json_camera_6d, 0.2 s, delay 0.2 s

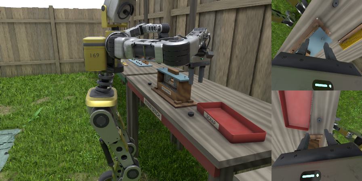R 283 -45 942, 0 95 30, -87 15 -47, 51. L 174 -188 1309, 0 95 31, 68 -22 70, 50. Base. Camera 404, 0 -95 -30
{"right": {"position": [0.283, -0.045, 0.942], "rotation": [0.493, 0.256, -0.831, -0.870, 0.149, -0.470], "gripper": 0.051}, "left": {"position": [0.174, -0.188, 1.309], "rotation": [-0.736, -0.208, 0.644, 0.677, -0.225, 0.701], "gripper": 0.050}, "base": [0.000, 0.000, 0.000]}

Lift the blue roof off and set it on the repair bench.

{"right": {"position": [0.287, -0.073, 0.936], "rotation": [0.282, 0.285, -0.916, -0.959, 0.088, -0.268], "gripper": 0.051}, "left": {"position": [0.220, -0.160, 1.213], "rotation": [-0.414, -0.270, 0.869, 0.910, -0.126, 0.394], "gripper": 0.050}, "base": [0.000, 0.000, 0.000]}
